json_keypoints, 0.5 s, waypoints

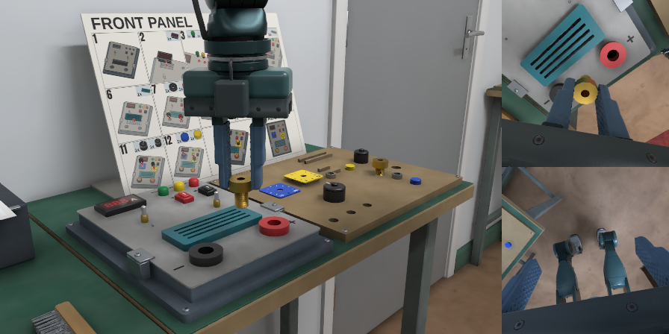R 412 -63 270, 0 0 -100, 0 -100 0, 110. L 170 519 97, 0 -1 -100, -32 -95 1, 25. Base. Camera -338 581 269, 94 -14 -30, -15 -99 -1
{"right": {"points": [411.9, -62.8, 390.0, 411.8, 2.3, 270.1, 411.8, -127.7, 270.0]}, "left": {"points": [170.1, 519.8, 216.5, 163.0, 497.5, 96.7, 177.6, 540.3, 96.4]}, "base": [0.0, 0.0, 0.000]}

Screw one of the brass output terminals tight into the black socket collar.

{"left": {"points": [131.9, 563.2, 191.9, 129.9, 552.9, 72.0, 133.7, 572.8, 71.9]}, "base": [-0.1, -0.1, 0.000]}
